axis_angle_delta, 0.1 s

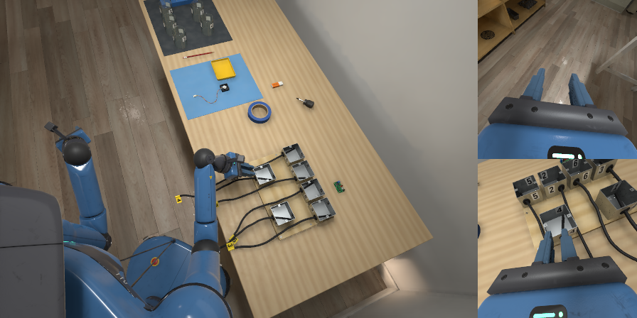R 564 -162 92, 38 -68 -62, -86 -51 4, 18. L 377 506 161, 35 74 -57, 91 -42 0, 48. Base. Camera 172 -225 1048, 40 12 -91, 41 -91 6

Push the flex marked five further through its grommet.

right position: 2.3 -1.3 0.9; rotation: 0.10 0.02 1.00 5.0; gripper: 2.4
left position: 0.0 0.0 0.0
base: 0.0 0.0 0.0
